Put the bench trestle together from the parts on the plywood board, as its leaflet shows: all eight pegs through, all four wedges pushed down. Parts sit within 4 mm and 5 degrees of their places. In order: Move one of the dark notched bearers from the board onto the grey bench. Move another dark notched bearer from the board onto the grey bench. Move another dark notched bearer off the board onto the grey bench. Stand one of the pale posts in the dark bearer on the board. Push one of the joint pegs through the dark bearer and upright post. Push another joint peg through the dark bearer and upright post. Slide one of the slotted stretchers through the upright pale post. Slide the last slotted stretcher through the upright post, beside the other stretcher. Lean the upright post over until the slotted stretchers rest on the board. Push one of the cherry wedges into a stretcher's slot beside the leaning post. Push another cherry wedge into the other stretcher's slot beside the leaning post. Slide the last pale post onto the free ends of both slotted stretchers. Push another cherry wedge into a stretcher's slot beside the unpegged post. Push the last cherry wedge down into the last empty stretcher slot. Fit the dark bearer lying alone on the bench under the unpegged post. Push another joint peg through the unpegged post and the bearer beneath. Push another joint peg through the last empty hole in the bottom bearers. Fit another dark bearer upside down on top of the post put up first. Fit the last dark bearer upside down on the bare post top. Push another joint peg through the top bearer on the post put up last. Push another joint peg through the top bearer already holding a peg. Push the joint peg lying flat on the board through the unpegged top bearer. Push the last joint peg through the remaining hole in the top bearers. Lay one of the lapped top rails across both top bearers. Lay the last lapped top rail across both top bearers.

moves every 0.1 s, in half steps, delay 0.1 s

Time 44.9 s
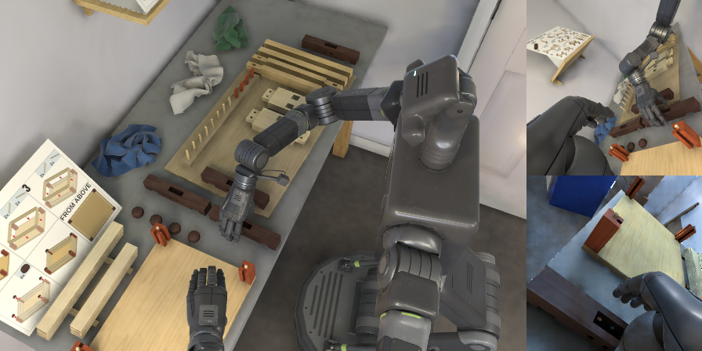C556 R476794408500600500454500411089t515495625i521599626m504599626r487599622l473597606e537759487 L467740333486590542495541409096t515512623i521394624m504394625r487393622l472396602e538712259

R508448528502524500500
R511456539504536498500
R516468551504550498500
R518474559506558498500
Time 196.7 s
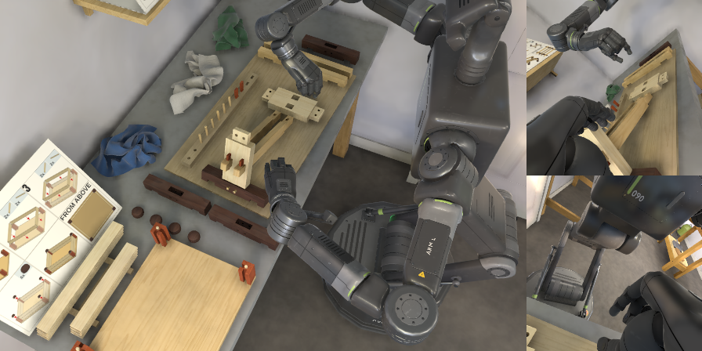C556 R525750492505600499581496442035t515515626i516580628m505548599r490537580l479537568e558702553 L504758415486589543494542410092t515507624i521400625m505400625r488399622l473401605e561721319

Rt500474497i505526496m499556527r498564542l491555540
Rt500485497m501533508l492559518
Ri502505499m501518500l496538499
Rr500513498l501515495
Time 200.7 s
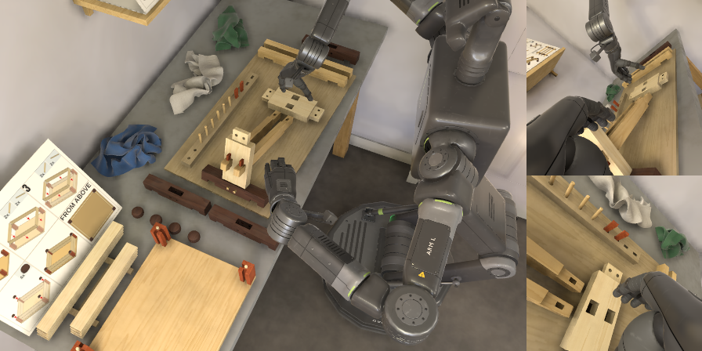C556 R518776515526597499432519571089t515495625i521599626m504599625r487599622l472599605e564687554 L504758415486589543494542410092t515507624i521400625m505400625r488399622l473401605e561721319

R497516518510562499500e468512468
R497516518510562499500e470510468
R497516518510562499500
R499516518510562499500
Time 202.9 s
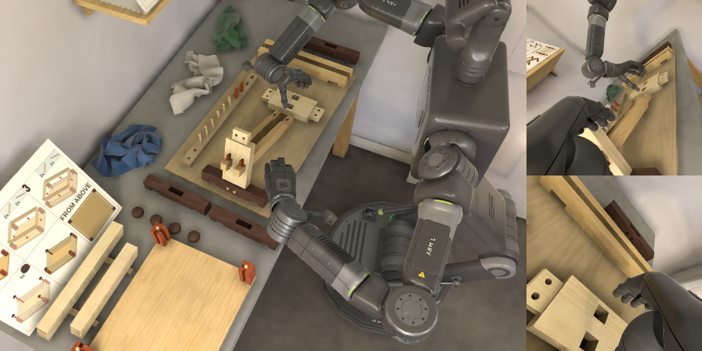C556 R515789524518598490549500587089t515495625i521599626m504599625r487599622l472599605e551702543 L504758415486589543494542410092t515507624i521400625m505400625r488399622l473401605e561721319

R502534502
R502532502
R502528502
R502520502500500500500
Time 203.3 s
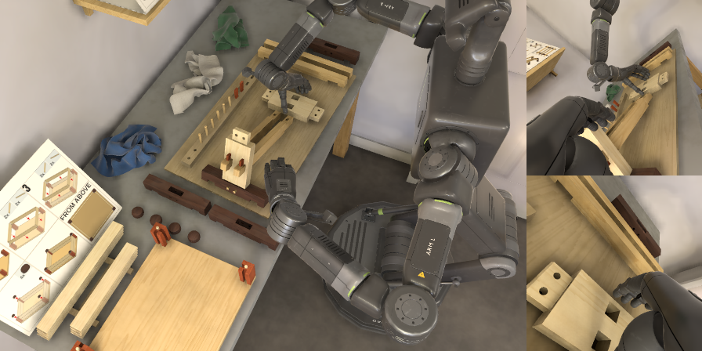C556 R515795524518598490549500587089t515495625i521599626m504599625r487599622l472599605e550707542 L504758415486589543494542410092t515507624i521400625m505400625r488399622l473401605e561721319

R502512502
R502506500
hold
hold
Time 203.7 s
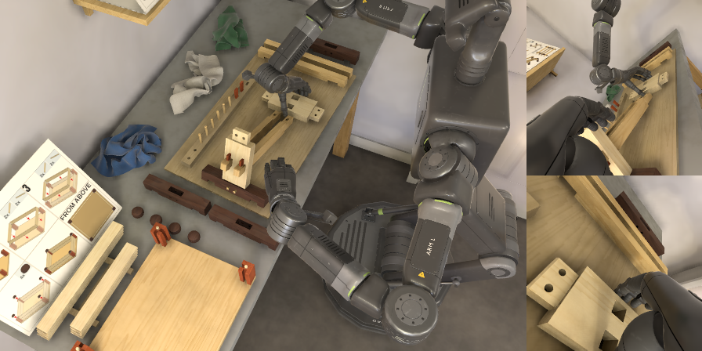C556 R515797524518598490549500587089t515495625i521599626m504599625r487599622l472599605e550708542 L504758415486589543494542410092t515507624i521400625m505400625r488399622l473401605e561721319

R502498502
hold
Rt500501500i500499500m500498500r500498500l500501499
Rt500503500i500496500m500495500r500495500l500499500
Rt500503500r500495500l500501500
Rt500503500i500497500m500495500r500495500l500498501
Rt500503500i500497500m500495500r500495500l500493503
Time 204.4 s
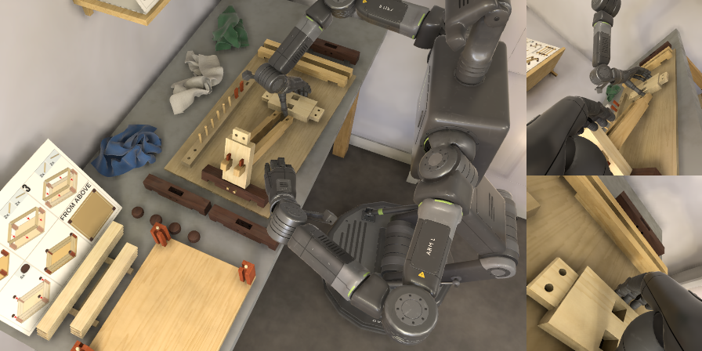C556 R515797524518598490549500587081t515498625i521595626m504594625r487595621l472600605e550708542 L504758415486589543494542410092t515507624i521400625m505400625r488399622l473401605e561721319

Ri500497500m500500499r500495500l500500501
Rt500498500i500497500m500501500r500499500l500500501
Ri500497500r500501500l500496502
Rt500502500i500501500m500499500r500499500l501493503
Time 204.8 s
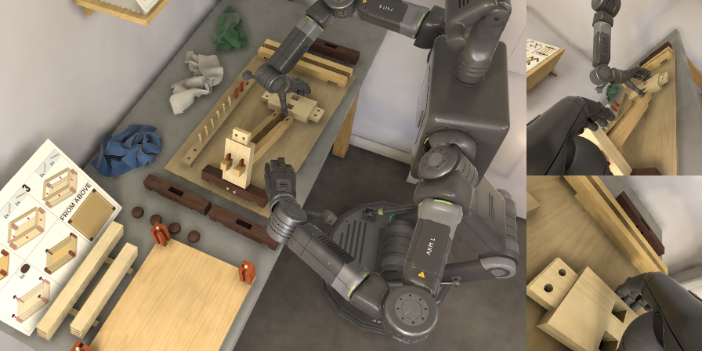C556 R515797524518598490549500587080t515498625i521592626m504594625r487592621l472597606e550708542 L504758415486589543494542410092t515507624i521400625m505400625r488399622l473401605e561721319

Rt500515501i500495501m500495500r500498500
Rt501526500i500489501m500492500r500496500
Rt501530499i500485500m500492500r500495500
hold
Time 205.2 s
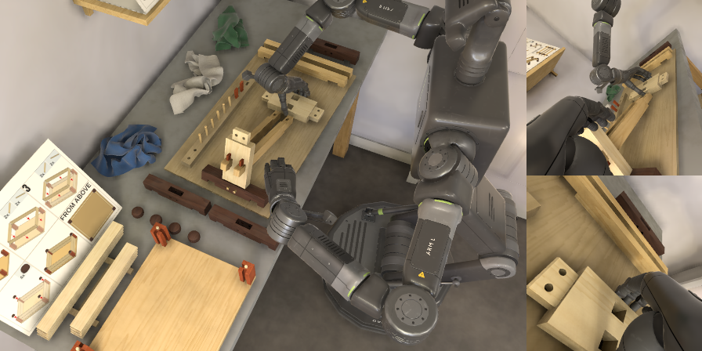C556 R515797524518598490549500587075t515502625i521591626m504592625r487591621l473591609e550708541 L504758415486589543494542410092t515507624i521400625m505400625r488399622l473401605e561721319

Rm500491499r500495500l500499500
hold
hold
Re495490490
Re490472477
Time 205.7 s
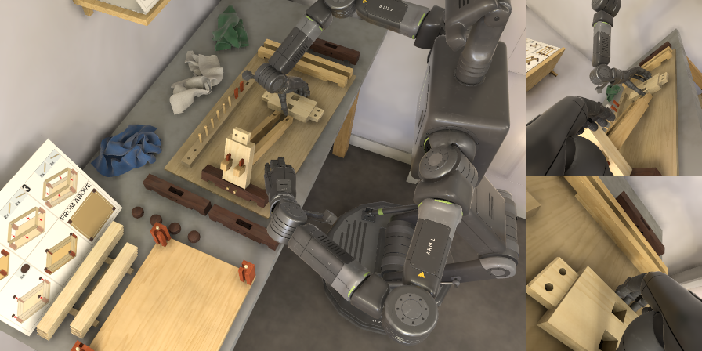C556 R515797524518598490549500587074t515502625i521591626m504591625r487591621l473589609e550707541 L504758415486589543494542410092t515507624i521400625m505400625r488399622l473401605e561721319

Re486462465
Re485462461
Re487462459
Re487470461
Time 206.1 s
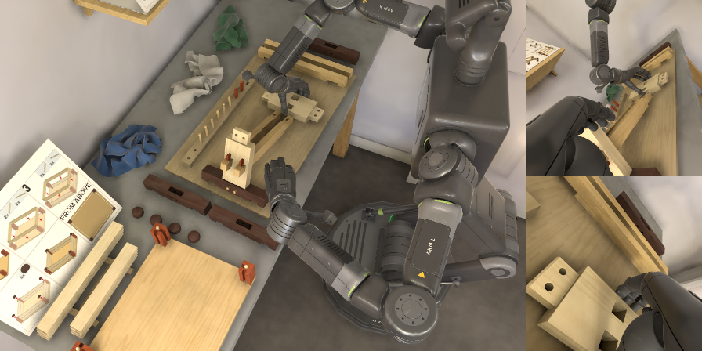C556 R515797524518598490549500587074t516502625i521591626m504591625r487591621l473590609e547700534 L504758415486589543494542410092t515507624i521400625m505400625r488399622l473401605e561721319

hold
hold
hold
hold
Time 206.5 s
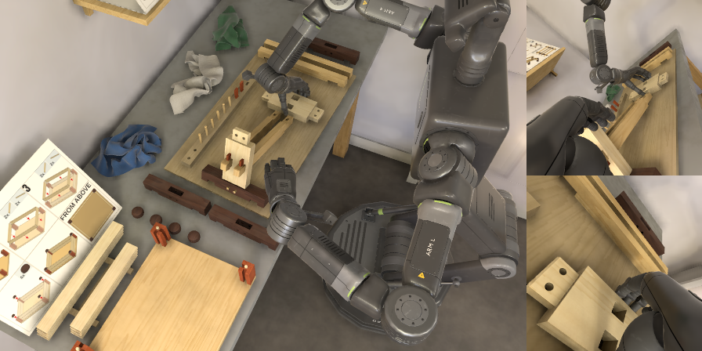C556 R515797524518598490549500587074t516502625i521591626m504591625r487591621l473590609e547698532 L504758415486589543494542409092t515507624i521400625m505400625r488399622l473401605e561721319

Rt499528498r501495500
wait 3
R502490502500496504500 L501498514498494500500t500495500i500504500m499504500r500504500l500504502
R504480500499490510500e513478519 L500498530496486500500t500490500i500510500m499510500r500510500l500509504
R504464500495482518500e529468546 L502498554492476501500t500488500i500511500m500512500r499512500l500511504
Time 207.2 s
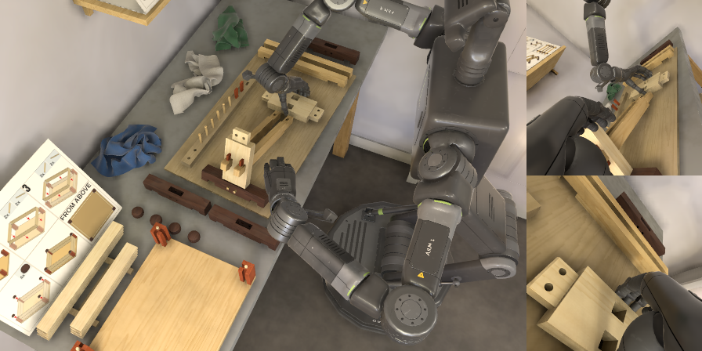C556 R515796524516598490547502588074t515502625i521591626m504591625r488591621l473590609e547696533 L503758417485590541498541409082t515501625i521405626m504405625r488404622l473405607e560722320

R506454500492478525500e540466563 L501498570490468503500t500489500i500511500m500512500r499512500l500511502
R506452500492476529500e545470565 L501498580490466503500t500488500i500511500m500512500r500512500l500512500
R504450500492476529500e546470559 L499494580490464503500t500489500i500511500m500512500r500512500l500511500
R502452498494476526500e546476555 L497494576490464503500t500490500i500511500m500512500r500512500l500511500
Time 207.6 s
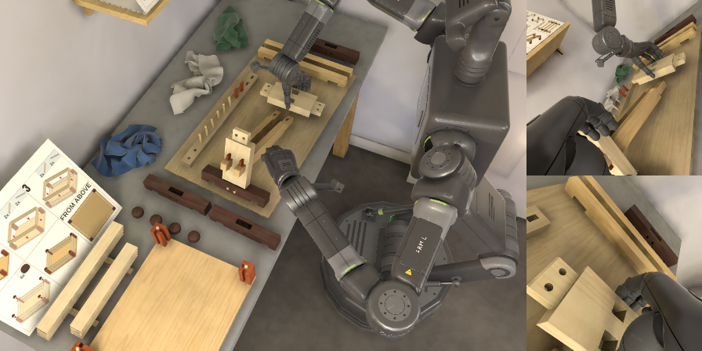C556 R515788524500599486531513594074t515502625i521591626m504591625r488591621l473590609e556690545 L503758431476592530518535408051t515487625i521420626m504421625r487420622l473421609e552726325

R504450498492474529500e552484561 L496498584490460503500t500490500i500512500m500512500r500512500l500505500
R504440500490468535500e569492577 L493496599488454503500t500490500i500506500m500505500r500505500l500504500
R504432502489464539500e582502585 L494498613486448503500t500496500i500506500m500505500r500505500l500504500e382560648
R506430502489462543500e590518588 L492502621484444505500t500496500e384556682
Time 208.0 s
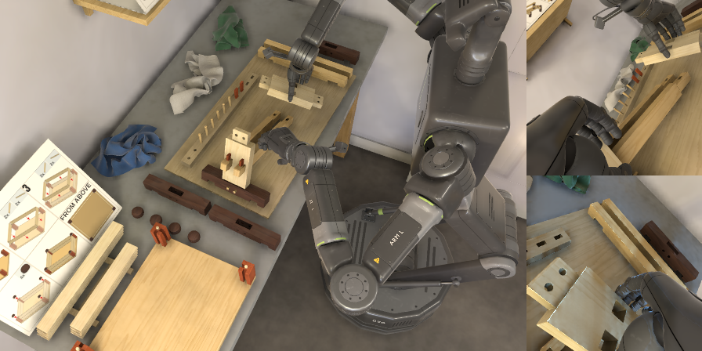C556 R515777523482596478506523597074t515502625i521591626m504591625r488591621l473590609e568688559 L501758448469594515544528415030t515476625i521431626m504431625r487430622l473429609e533736344

R506430500487462543500e594530584 L492514619484444505500t500495499i500504499m500503499e405544699
R504428498487460543500e599530573 L494532615484444503500t500499500i500501500m500501500e433534699
R504432498489460543500e600526561 L495548605486450503500t500499500e458518681
R502442498489460545500e598526551 L496560588486458503500e482516652
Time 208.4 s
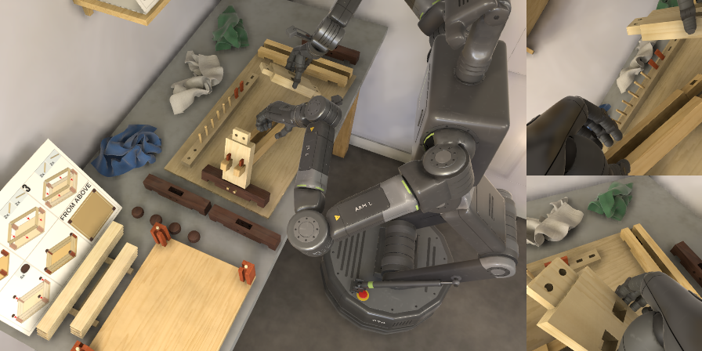C556 R514763522463585463473528592074t515502625i521591626m504591625r488591621l473590609e587693574 L499764470466594494571521433025t515473624i521433626m504433625r487433622l473431609e518743381

R502456496489462545500 L497556566488466503500
R500472494487462543500 L497544544492476503500
R499486492487460543500 L498528524496486502500
R497496492489460543500e582566526 L499514508
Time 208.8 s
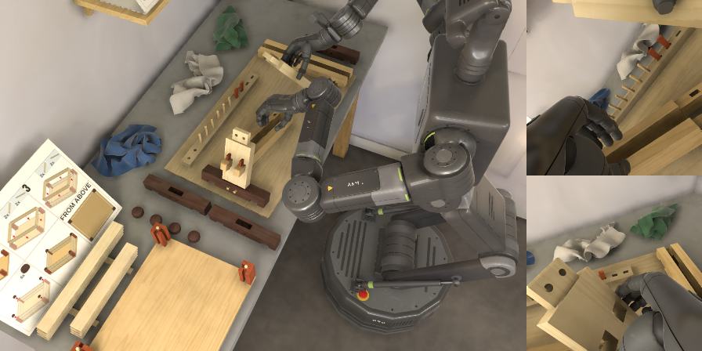C556 R514756521452568445442522578074t515502625i521591626m504591625r488591621l473590609e605701582 L498773481467593482582519446025t515473624i521433626m504434625r487433622l473431609e518746399

R497500492489462543500 L502502500500498500500
R495502490489462543500
R493500490489464541500
R493504486490468535500
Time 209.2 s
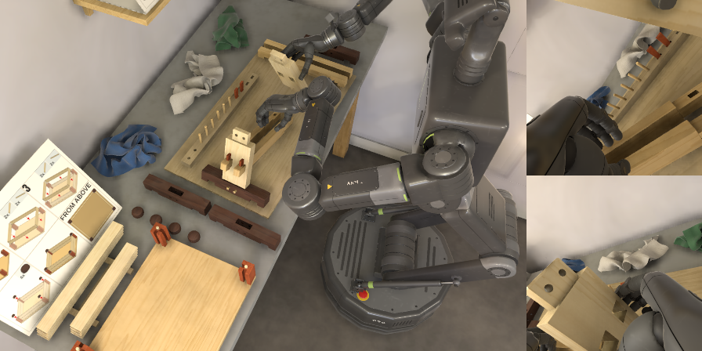C556 R512756519451550428420507559074t514502625i521591626m504591625r488591621l473590609e616712584 L498773481467593482582519447025t515473624i521433626m504434625r487433622l473431609e518747400

R493504484492476527500
R493504482495484516500
R495502486497492508500
R497498490t502529499m501492500 L500498498
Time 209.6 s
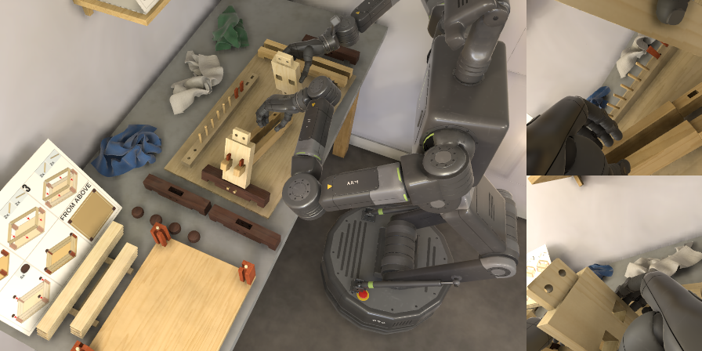C556 R511756516455541420412498548074t514502625i521591626m504591625r488591621l473590609e616718584 L498774481467593482582519447025t515473624i521433626m504434625r487433622l473431609e518747399

hold
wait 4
R502496496 L502498496
R500496494 L502498494
hold
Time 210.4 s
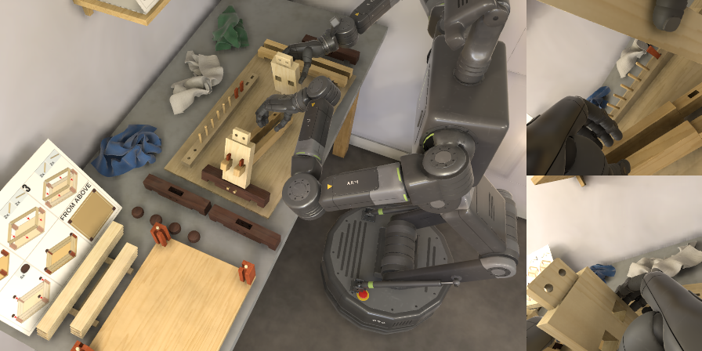C556 R511756515455540420412498548074t515502625i521591626m504591625r488591621l473590609e616718584 L498774481467593482582519447025t515473624i521433626m504434625r487433622l473431609e518747399

hold
hold
L500502496
L500510494
Rt503528499i499486500r500494501 L497520492
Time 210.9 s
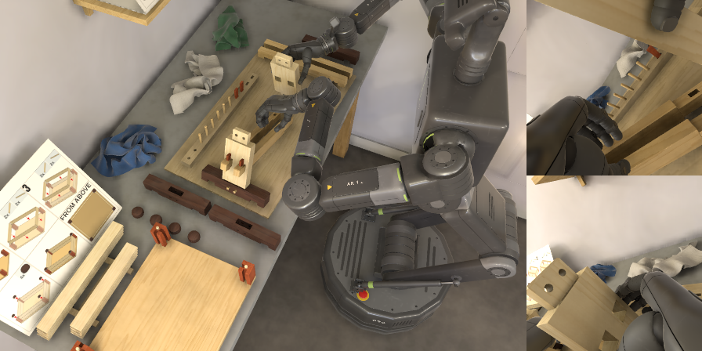C556 R511756515455540420412498548074t515502625i521591626m504591625r488591621l473590609e615718584 L497774480467593482582519447025t515473624i521433626m504434625r487433622l473431609e518747399

L497526490e505506488
L497532488e507506485
Rr500496500e502508498 L497532488
L497530490
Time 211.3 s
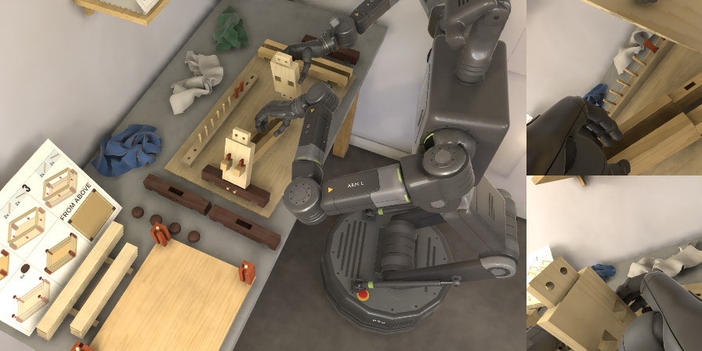C556 R511756515455540420412498548074t516501625i520591626m504591625r487590622l473590609e615718584 L497780479467593482582519447025t515473624i521433626m504434625r487433622l473431609e520749396

L497522490
Rt500529498 L498512494
L500506494
hold
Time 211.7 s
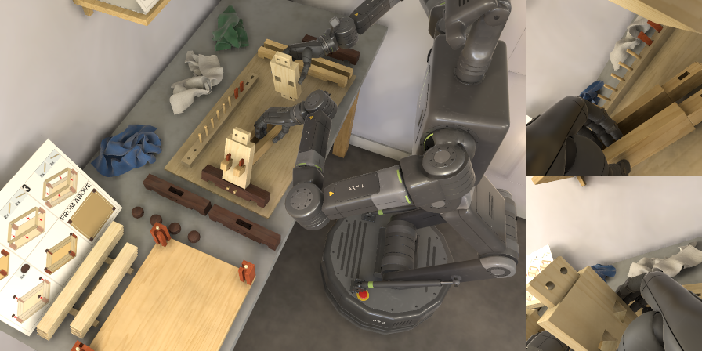C556 R511756515455540420412498548074t516502625i520591626m504591625r487591622l473590609e616719584 L496784478467593482582519447025t515473624i521433626m504434625r487433622l473431609e520750395

hold
Lt500495500i500506500m500505500r500505500l500505500
L500500498
Lt500495500i500507500m500505500r500505500l500505500
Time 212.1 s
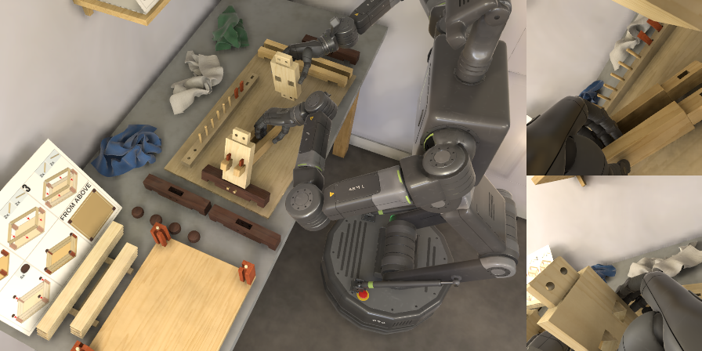C556 R511756515455540420412498548074t516502625i520591626m504591625r487591622l473590609e616719584 L496784477467593482582519447020t515471624i521436626m504436626r487435622l473434609e520751394

Lt500496499i500504499m500502499r500501500l500507500
Lt501486495i500507497m500503498r500502499
Lt502477491i499512495m500505497r501504499
Rt499528498i500486500 Lt503475490i499513495m500506497
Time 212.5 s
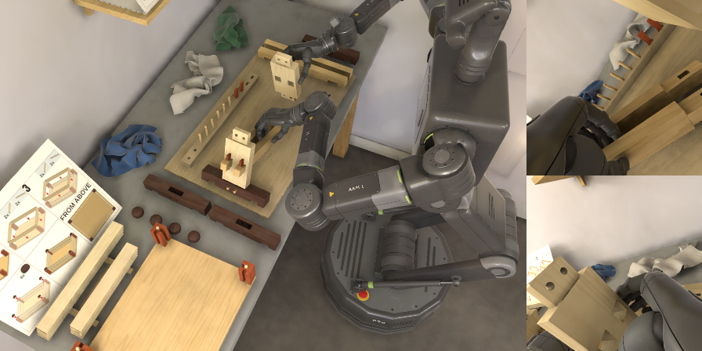C556 R511756515455540420412498548074t516502625i520591626m504591625r487591622l473590609e616719584 L496784478467593482582519447017t515470624i521439626m504438625r487437622l473440610e520751394

Li499514495m501507498l500502499
hold
hold
hold
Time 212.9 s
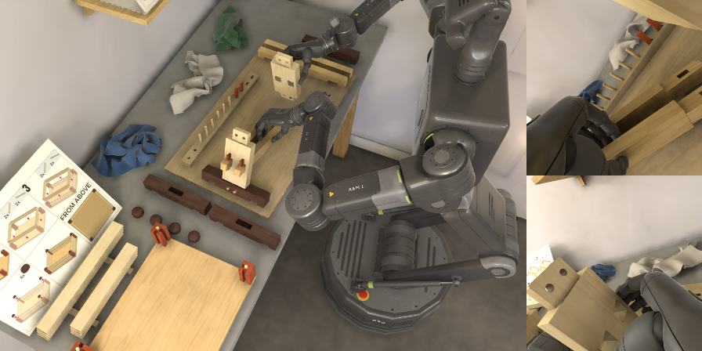C556 R511756515455540420412498548074t514502625i520591626m504591625r487591622l473590609e616719584 L496784478467593482582519446015t515468624i521439625m504438625r488438622l473441609e520750394

L502496496
L502494496502500500500
Rt502529499m500492499 L500490494504500500500
L497486492508500497500
L497482488510500495500
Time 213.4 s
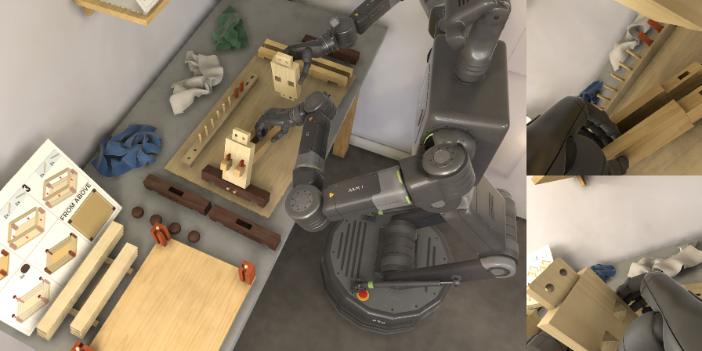C556 R511756515455540420412498548074t514502625i520591626m504591625r487591622l473590609e616719584 L496783477468593484582519446015t516468624i521439625m504438625r488437622l473443609e520750393

L495478486512500493500
L493476484514498493500t502477491r500504498
L493474482515498491500
L493470478517500491500
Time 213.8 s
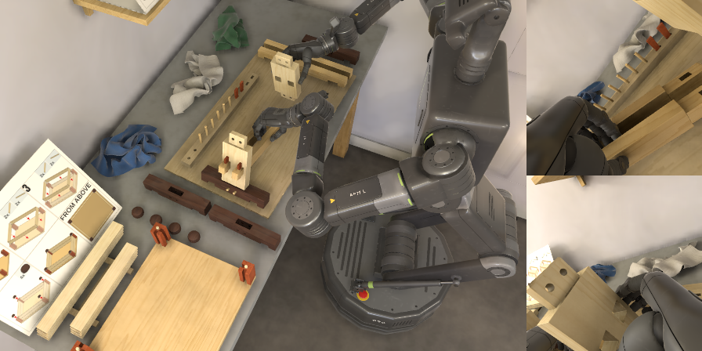C556 R511756515455540420412498548074t514502625i520591626m504591625r487591622l473590609e616719584 L495779475473596492583520448015t516468624i521439625m504438625r488438622l473443609e520750388

L491468479519500491500
L490470477519500491500
L490470477519500489500
L488470475519500489500
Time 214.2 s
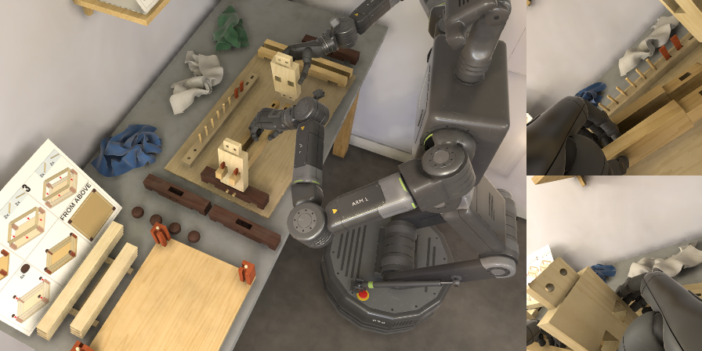C556 R511756515455540420412498548074t514502625i520591626m504591625r487591622l473590609e616719584 L493775472478598503584520450015t515468624i521439625m504438625r488438621l473443609e521749381

L488470475517500489500e505488460
L488470475517498491500e505488460
L488470475517498491500
L488472475517500491500
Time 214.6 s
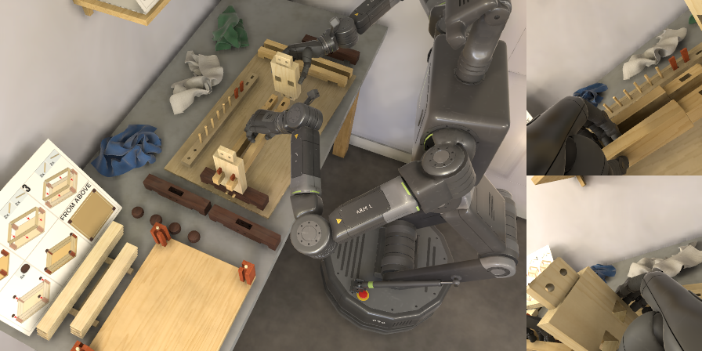C556 R511756515455540420412498548074t514502625i520591626m504591625r487591622l473590609e616719584 L491769468486598516586520453015t515468624i521439625m504438625r488438621l473443609e523747371

L488474477515500491500
L491478481514500493500
L493484484510500495500
L495488488506498498500
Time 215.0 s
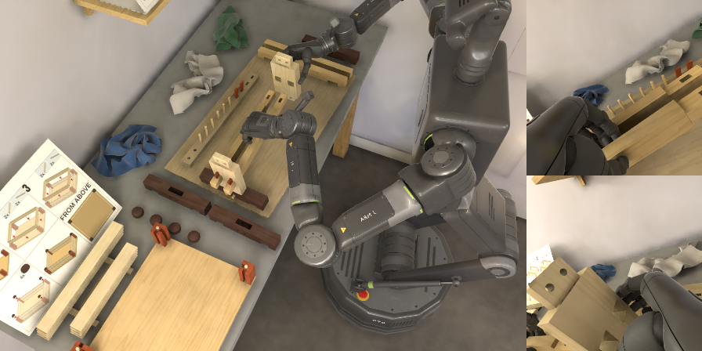C556 R511756515455540420412498548074t514502625i520591626m504591625r487591622l473590609e616719584 L489765465491596525587520454015t515468624i521439625m504438625r488438621l473443608e524747366

L499490492504498498500
hold
hold
hold
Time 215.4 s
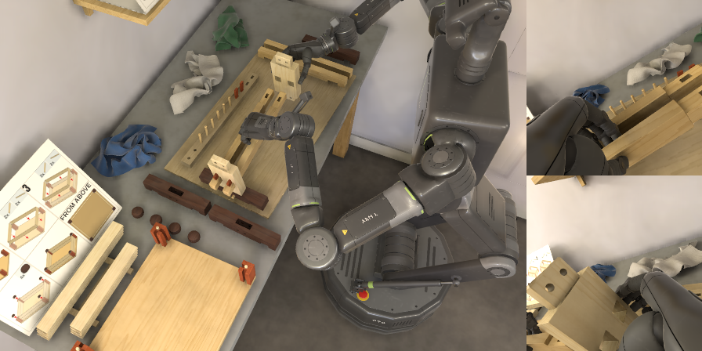C556 R511756515455540420412498548074t514502625i520591626m504591625r487591622l473590609e616719584 L488764464492596527587519455015t515468624i521439625m504438625r488438621l473443608e524746365

R500498494500496500500
R497500490500494500500
R491504487500488500500
R485508481498486498500
R483510479498482496500
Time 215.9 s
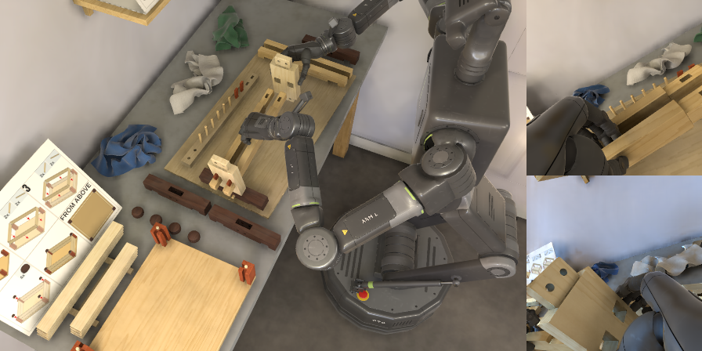C556 R509757514460540418410498543074t514502625i520591626m504591625r487591622l473590609e613719584 L488764464492596526587519455015t515468624i521439625m504438625r488437621l473443608e524746365

R483510479498484498500
R487504483500486500500
R493502486500490498500
R498498494
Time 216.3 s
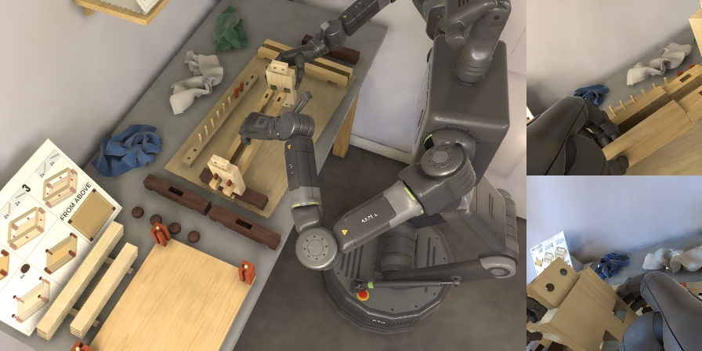C556 R506760510469540414406500534074t515502625i520591626m504591625r487591622l473590609e607719583 L488764464492596526587519455015t515468624i521439625m504438625r488438621l473443608e524746365

hold
hold
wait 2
R500496494
R497496492
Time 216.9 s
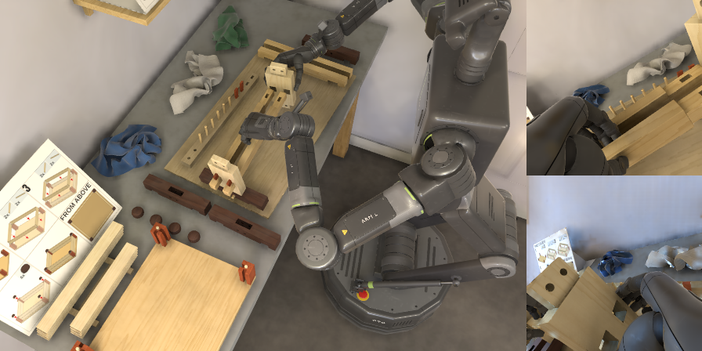C556 R506760510471540413405501532074t515502625i520591626m504591625r487591622l473590609e606719583 L488764464492596526587519455015t515468624i521439625m504438625r488437621l473443608e524746365

R497498490498500502500
R497498492
R497500492
R497496490
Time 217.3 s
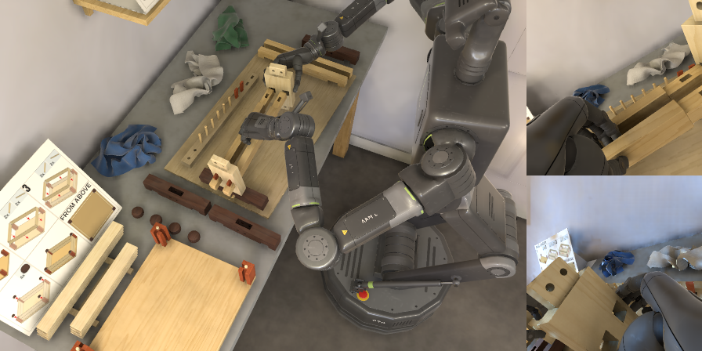C556 R505760508470539413405500532074t515502625i520591626m504591625r487591622l473590609e605720582 L488764464492596526587519455015t515468624i521439625m504438625r488438621l473443608e524746365

R497500490
R497498490
R499494492
R500490494
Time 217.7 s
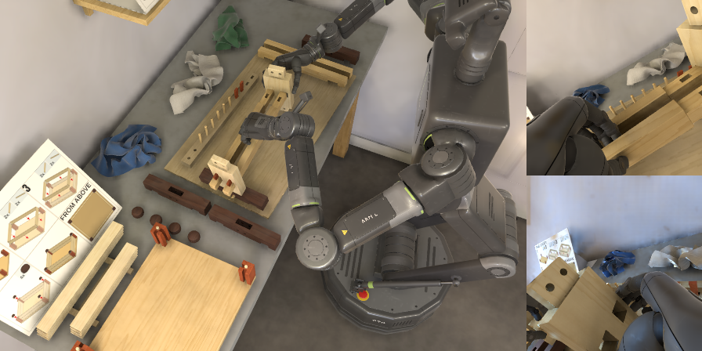C556 R504760507470539413405500533074t515502625i520591626m504591625r487591622l473590609e604721582 L488764464492596526587519455015t515468624i521439625m504438625r488437621l473443608e524746365

R502488494500502500500e498502498
R502486494e502504500
R502486494502506502500t503528498e504508500
R502488496502508502500 L502498498
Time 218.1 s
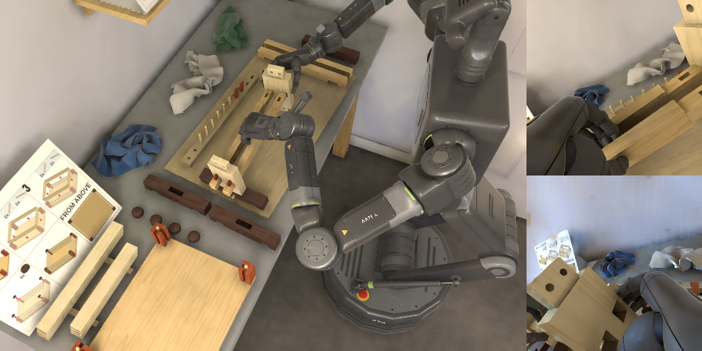C556 R504759506469539413406501534074t515502625i520591626m503591625r487591622l473590609e604721582 L488764464492596526587520455015t515468624i520439625m504438625r488438621l473443608e525746365

R504494494500510502500
R506498494500512502500
R505498492500514504500 Lt502477492i500513496m500507497
R503496492502514504500t500528499i501485500
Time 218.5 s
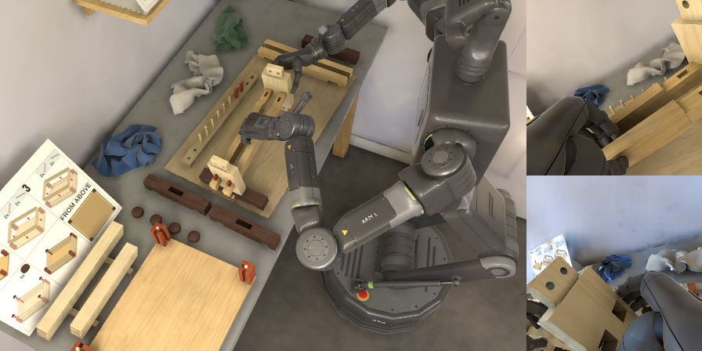C556 R504758505462539416409499541074t516502625i520591626m503591625r487591622l473590609e606725582 L488764464492596527587520455015t515468624i521439625m504438625r488438621l473443608e525746365

R503496492500512504500
R501496492500510502500
R499496490
R497498488
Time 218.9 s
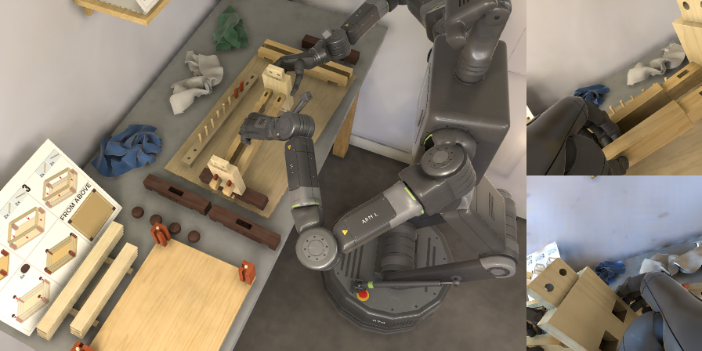C556 R504758504455539420412498548074t515502625i521591626m504591625r487591622l473590609e605727581 L488764464492596527587519455015t515468624i521439626m504438625r488438621l473443608e525746365

R497498488
R497498488
R497498488
R495500486
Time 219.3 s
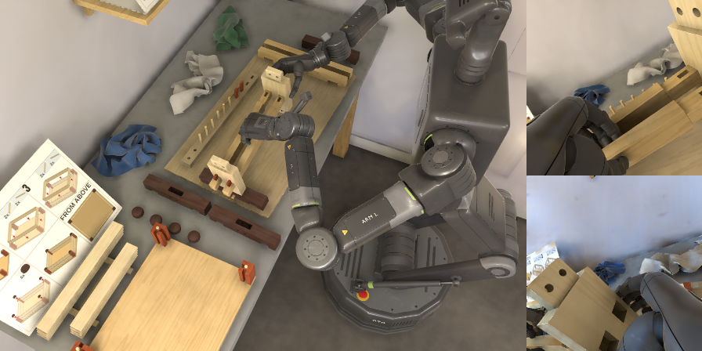C556 R503758502455539420412498548074t514502625i521591626m503591625r487591622l473590609e603728581 L488764464492596527587520455015t515469624i521439626m504438625r488438621l473443608e525746365

R495500486
R495498486
R497498488
R497498488
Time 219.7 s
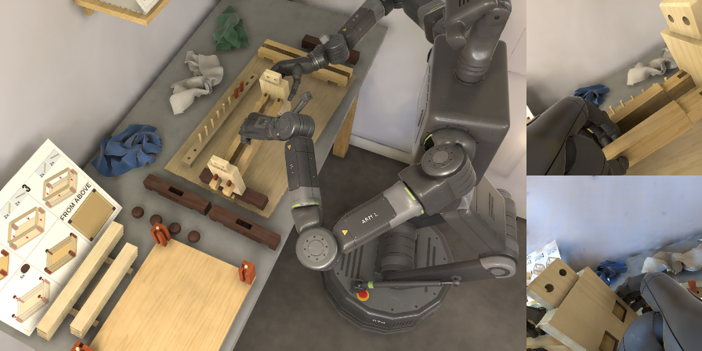C556 R502759500455539420412498548074t514502625i521591626m503591625r487591622l473590609e601729580 L488764464492596527587520455015t515469624i521439626m504438625r488438621l473443608e525746365

R495500488
R495498486
R495498486
R497498488t503529499r501495500
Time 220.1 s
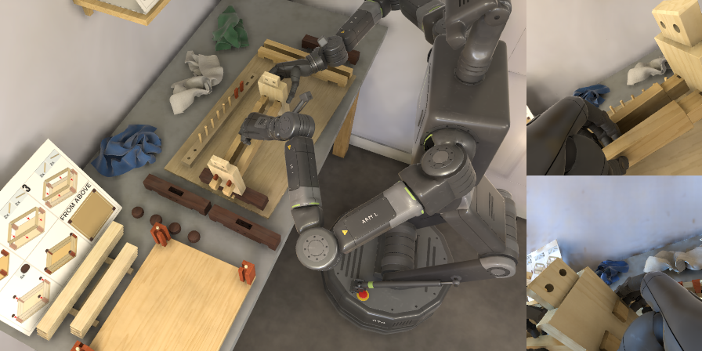C556 R501760498455539420412498548074t514501625i521591626m503591625r487591622l473590609e598731579 L488764464492596527587520455015t515468624i521439626m504438625r488438621l473443608e525746365

R497500488
R497500488
R495498486
R495498486
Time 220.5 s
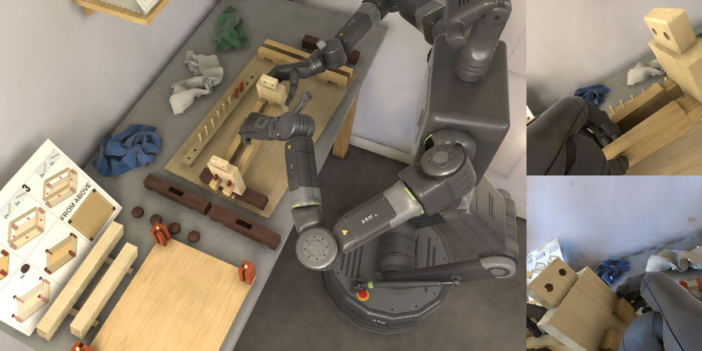C556 R500760496455539420412498548074t515502625i521591626m504591625r487591622l473590609e597731578 L488764464492596527587519455015t515469624i521439626m504438625r488438621l473443608e525746365

R495498488
R495498488
R495498488
R497498488
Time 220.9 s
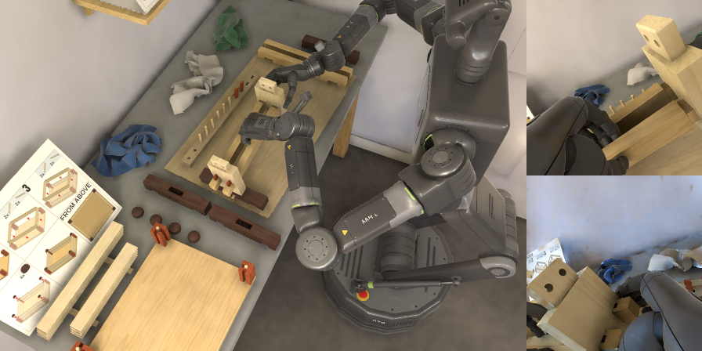C556 R498760494455539420412498548074t515501625i521591626m504591625r487591622l473590609e594733577 L488764464492596527587520455015t515468624i521439626m504438625r488438621l473443608e525746365

R497498488
R497498490
R499498492
hold
